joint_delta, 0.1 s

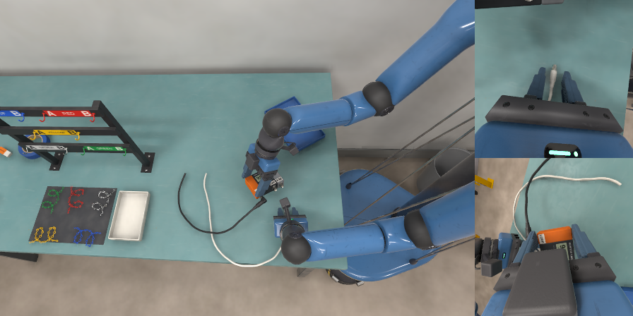R joints -32 28 81 15 -83 -5, 569 156 137, 23 45 -86, 65 -73 -20, 69. L joints 19 1 95 39 -99 89, 456 198 26, 13 -61 -78, -98 -22 0, 34. Torso joints 719. Camera 476 480 1006, 16 -41 -90, -98 -20 -9

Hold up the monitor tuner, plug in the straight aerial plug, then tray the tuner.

R500500501500498501490 L494499491499513498500
